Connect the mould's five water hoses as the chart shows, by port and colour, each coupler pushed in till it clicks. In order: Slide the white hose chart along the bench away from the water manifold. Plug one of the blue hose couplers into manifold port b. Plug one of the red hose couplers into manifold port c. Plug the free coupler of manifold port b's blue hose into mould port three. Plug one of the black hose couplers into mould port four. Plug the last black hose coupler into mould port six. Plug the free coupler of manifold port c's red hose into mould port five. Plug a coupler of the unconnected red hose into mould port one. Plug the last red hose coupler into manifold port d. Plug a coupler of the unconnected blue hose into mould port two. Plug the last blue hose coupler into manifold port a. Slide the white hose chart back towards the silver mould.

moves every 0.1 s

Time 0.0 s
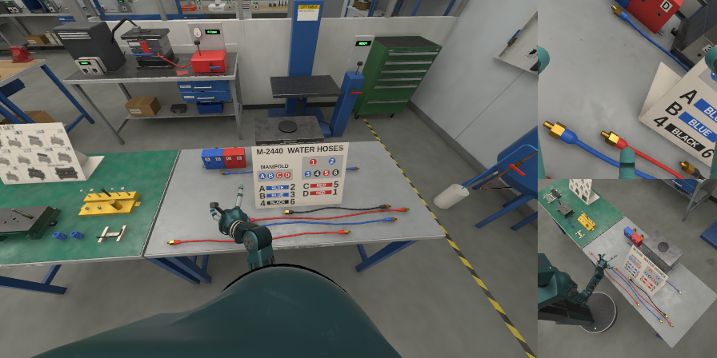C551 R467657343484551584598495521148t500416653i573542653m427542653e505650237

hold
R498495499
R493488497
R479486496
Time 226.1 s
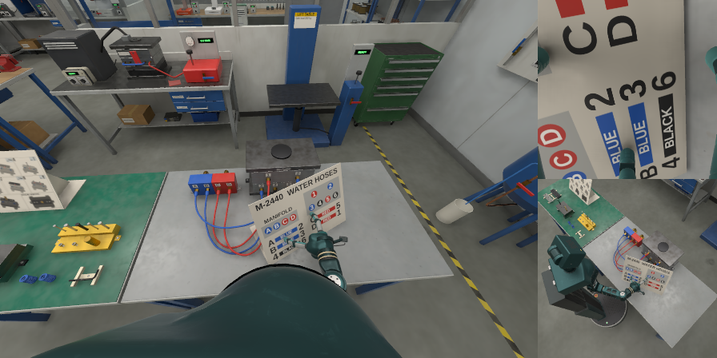C551 R539679322476572565468557424148t500416652i573542653m427542652e491649237

Rt500501501
hold
Rt500501501
R498501501
R494501502499501500500
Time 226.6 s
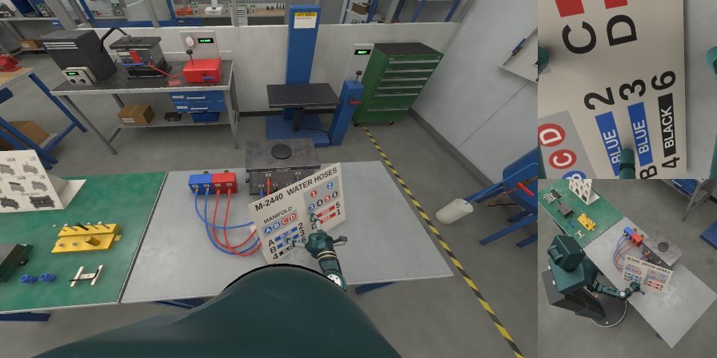C551 R539679323476572565468557425148t500416653i573542653m427542652e491649237

R488501504499502500500
R485501504500503500500
R486501503500503499500
R489500503
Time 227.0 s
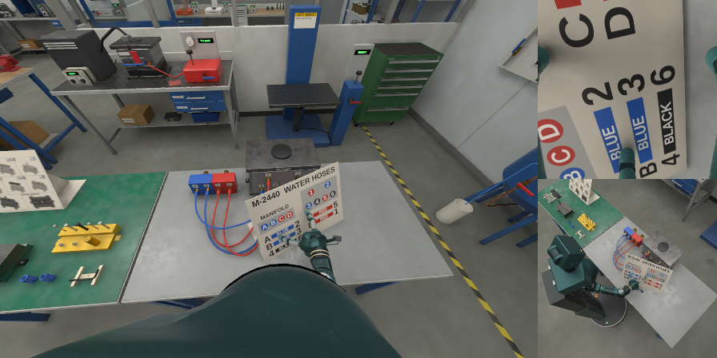C551 R533679324478572566465557426148t500416653i573542653m427542653e488648233

R493501502500501500500
R498501499500500500500
R502501496500498499500
R505501494499497499500
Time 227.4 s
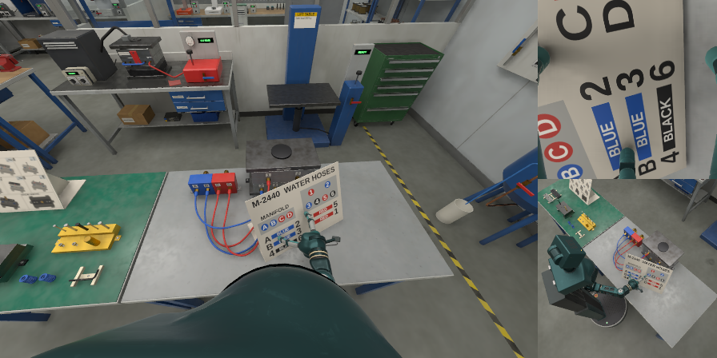C551 R533679323477572566466557425148t500416653i573542653m427542653e487648232

R507500494499497500500
R507500494500497500500
R506500494500497500500t500500499
R505500495500497500500
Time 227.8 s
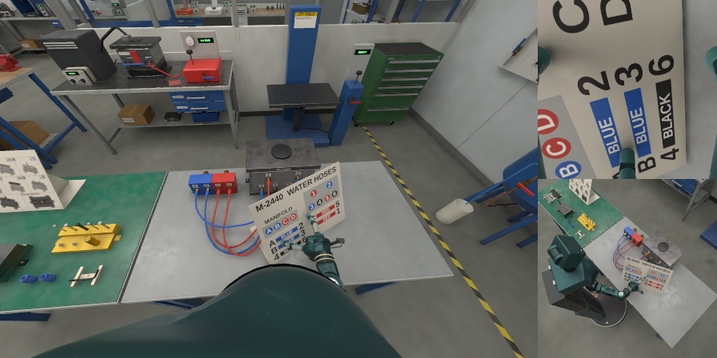C551 R536679320474572564470557424148t500417653i573542653m427542653e489649235

R505500496
R504500495t500499500
R503500495
R502500496
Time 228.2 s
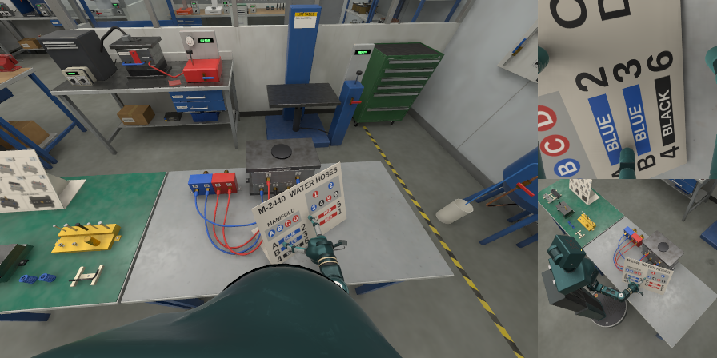C551 R538679318473572564471557423148t500416652i573542653m427542653e489649237

R502500497
R502500498
R501500499
hold
hold
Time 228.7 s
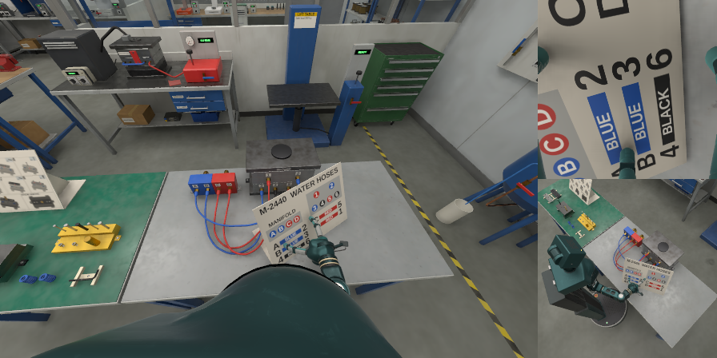C551 R538679317473572564471557423148t500416652i573542653m427542653e489649237

R504492500499498498500
R510482501497496494500
R517471505494494488500
R523463509491493482500t500504500i498499500m502499500
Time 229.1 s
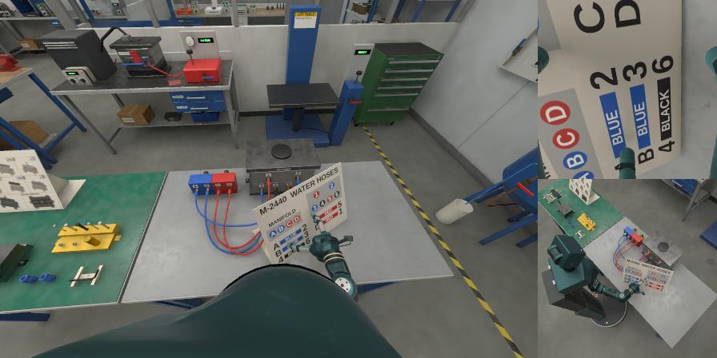C551 R542672318477578559480556419148t500416652i573542653m427542653e494650239

R526459511489494478500t500509500i493496500m507496500
R527460512488495476500t500512500i490494500m510494500
R525461514489498475500t500510500i491495500m509495500
R522462515490500474500t500507500i491495499m509495499
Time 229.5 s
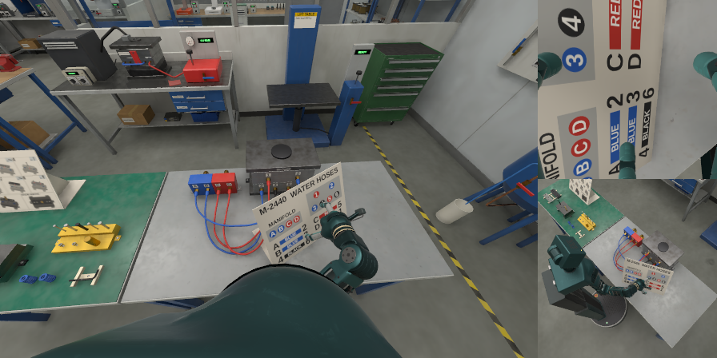C551 R554655322504590544504543410128t500428653i563536653m437536653e510650249

R519462516491501473500t500505500i491495500m509495500
R515463518492501473500t500505500i491495500m510494500
R510464520492501474500t500506500i490494500m510494500
R504464520492501474500t500507500i490494500m510494500
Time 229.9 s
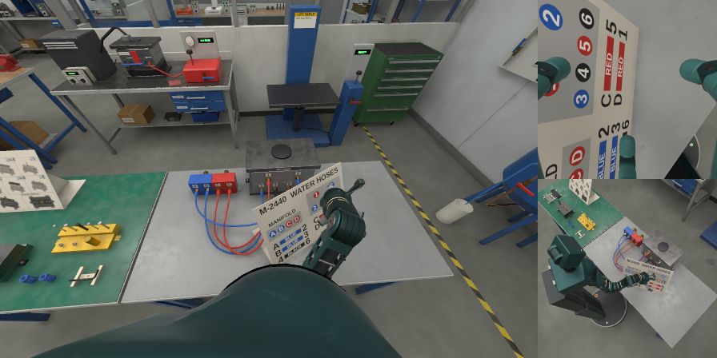C551 R562639330540586531517527405106t500435653i552530653m449530653e518647263

R496463521493500474500t500508500i490494500m510494500
R489462522493498474500t500508500i490494500m510494499
R479462524492495476500t500508500i490494495m510494495
R470464525491493479500t500508500i490494491m510494490
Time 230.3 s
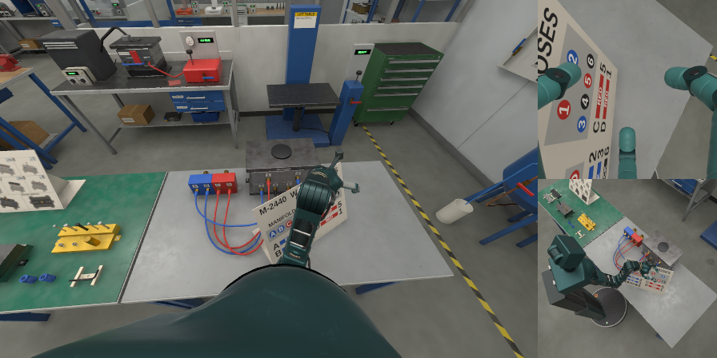C551 R559622339569568524527507404080t500445653i539523652m461522651e514642279

R461469525490490484500t500509500i490494486m511494486
R453476522489488488500t500512495i491495488m509495489
R447487514489488490500t500512491i496498494m503498494
R443498505488489490500t500511487i497499497m502499498
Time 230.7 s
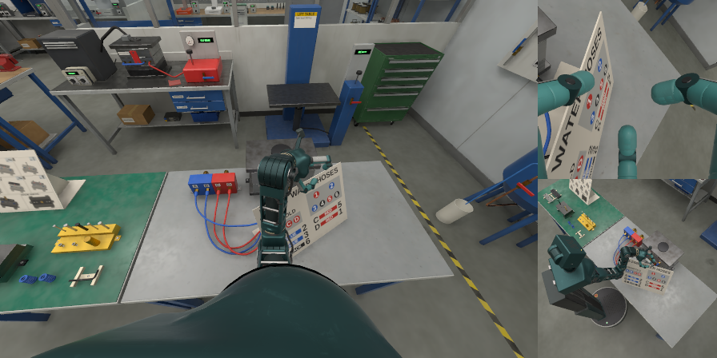C551 R539611348578557527542485410052t500460648i527516637m473516637e502636291

R444507491488491490500t500510491
R446513480490494490500t500509498i492495496m508495496
R450518472491496490500t500497504i499500500m501500500
R453521468492497490500t500498499
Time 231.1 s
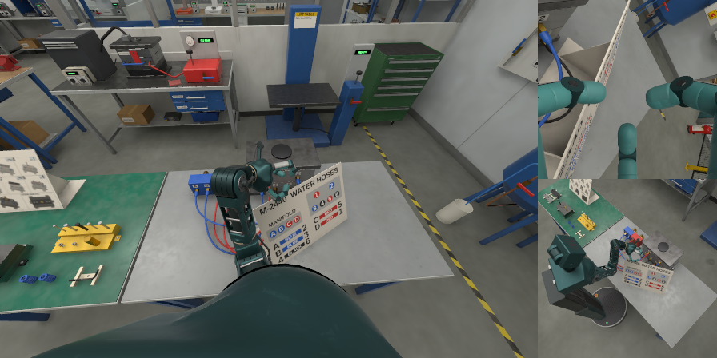C551 R516616341583549527547465419039t500469642i523513635m477513635e488640282

R456524467494497492500t500501495
R457527468496498495500t500506496i494497497m506497497
R459531470496499499500t500500499i501501500m499501500
R462534473496499502500t500500499
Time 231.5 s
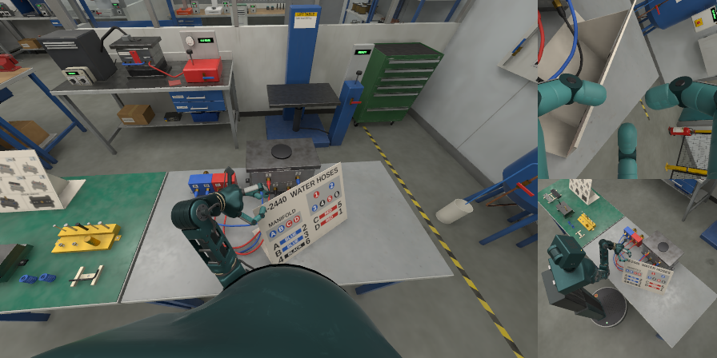C551 R497627328586543527546455424038t500470638i522513635m478513635e483645267

R472534477496500503500
R483531481496501503500
R494523488497502503500
R500514494498502502500
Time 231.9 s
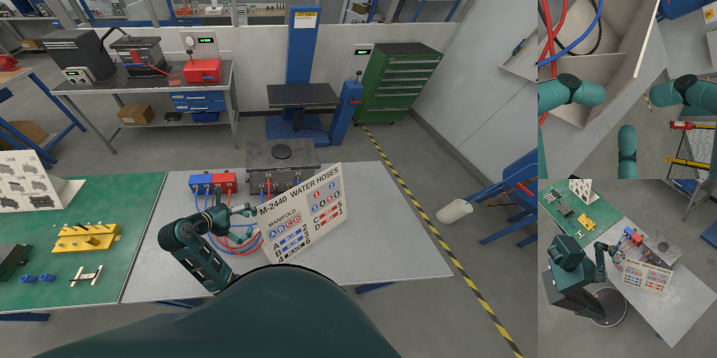C551 R488640319585547524547453425044t500470637i526515636m474515636e486647259

R501507498
R501502499499500500500
R500500500
hold
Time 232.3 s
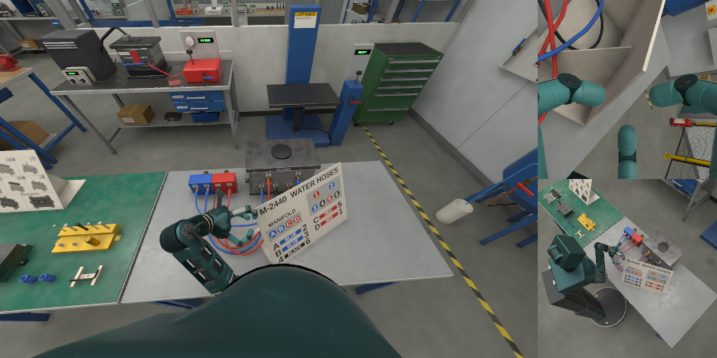C551 R488642318585548523547452426044t500470637i526515636m474515636e487647259

R502501501t500504499i498499500m502499500
R512509502t500506499i496498500m504498500
R522517504
R524518504t500504500i496498500m504498500
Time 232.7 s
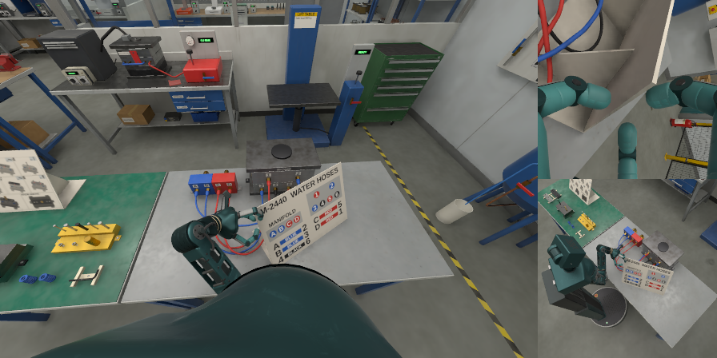C551 R493646319585548522547452426036t500475636i523513636m477513636e491648256

R521515503i496498500m504498500
R515510502t500502500i496498500m504498500
R510506502t500503500i496498500m504498500
R504503501t500503500i496498500m504498500
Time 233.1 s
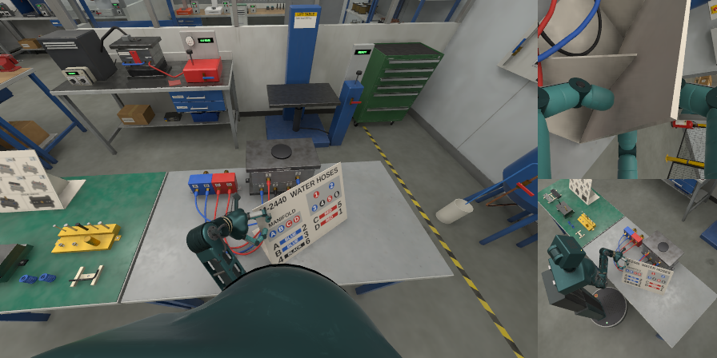C551 R500651321585548522547452426026t500478636i518511636m482511636e496650253

Rt500503500i496498500m504498500
R500500500t500503500i496498500m504498500
Rt500504500i496498500m504498500
Rt500504500i496498500m504498500
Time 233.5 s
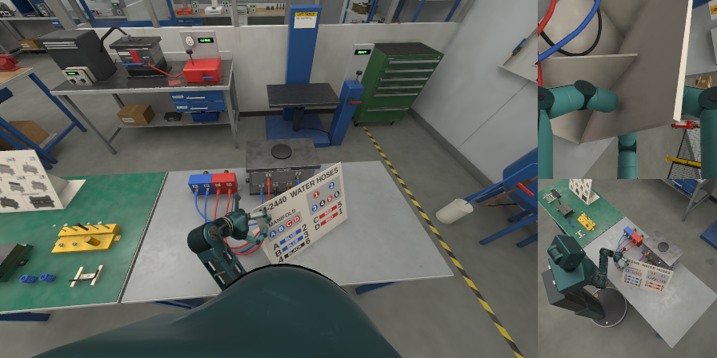C551 R500651321585548523547452426016t500483636i514508636m486508636e496650252

Rt500504500i496498500m504498500
Rt500504500i496498500m504498500
Rt500504500i496498500m504497500
Rt500504500i496498500m504497500
